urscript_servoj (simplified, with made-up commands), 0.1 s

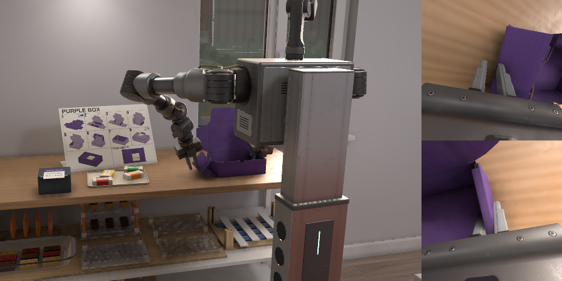R joints 83 16 -117 99 -60 -35 -7, 546 -133 21, 41 -2 -91, -4 -100 1, 9. L joints 86 37 -119 104 -35 -14 -29, 533 186 45, 25 -33 -91, -3 -94 34, 19. Torso joints 762. Base. Camera -1327 833 647, 90 -35 -24, -36 -93 3
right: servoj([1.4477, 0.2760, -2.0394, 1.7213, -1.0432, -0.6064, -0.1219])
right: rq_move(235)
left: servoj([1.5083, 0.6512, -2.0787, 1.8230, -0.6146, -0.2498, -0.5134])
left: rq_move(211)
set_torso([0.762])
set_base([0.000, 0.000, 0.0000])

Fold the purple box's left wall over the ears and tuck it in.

right: servoj([1.4302, 0.2750, -2.0561, 1.7242, -1.0144, -0.6743, -0.1257])
right: rq_move(255)
left: servoj([1.5556, 0.5940, -2.0589, 1.9058, -0.6812, -0.3625, -0.3855])
left: rq_move(165)
set_torso([0.761])
set_base([0.000, 0.000, 0.0002])
